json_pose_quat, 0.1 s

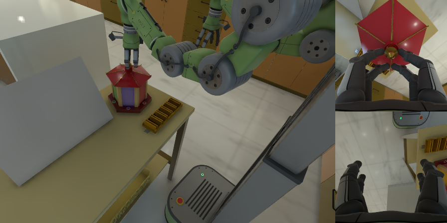R 434 -260 1064, 0 0 -100, 0 100 0, 126, tips 18 -74 147, 18 74 147, -18 74 147, -18 -74 147. L 588 112 1020, 0 0 -100, 71 -71 0, 28, tips 19 22 146, 18 -22 146, -18 -9 142, -18 8 141. Base. Camera -18 605 1480, 43 -58 -69, -74 -67 10
{"right": {"position": [0.434, -0.260, 1.064], "rotation": [0.001, 0.000, -1.000, 0.000], "gripper": 0.126, "thumb": [0.018, -0.074, 0.147], "index": [0.018, 0.074, 0.147], "middle": [-0.018, 0.074, 0.147], "ring": [-0.018, -0.074, 0.147]}, "left": {"position": [0.588, 0.112, 1.020], "rotation": [0.001, -0.924, -0.383, 0.000], "gripper": 0.028, "thumb": [0.019, 0.022, 0.146], "index": [0.018, -0.022, 0.146], "middle": [-0.018, -0.009, 0.142], "ring": [-0.018, 0.008, 0.141]}, "base": [0.000, 0.000, 0.000]}

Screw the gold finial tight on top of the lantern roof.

{"right": {"rotation": [0.000, 0.000, -1.000, 0.000]}, "left": {"position": [0.591, 0.111, 1.023], "rotation": [0.001, -0.891, -0.454, 0.000], "gripper": 0.038, "thumb": [0.018, 0.028, 0.146], "index": [0.018, -0.027, 0.146], "middle": [-0.018, -0.022, 0.146], "ring": [-0.018, 0.023, 0.145]}}
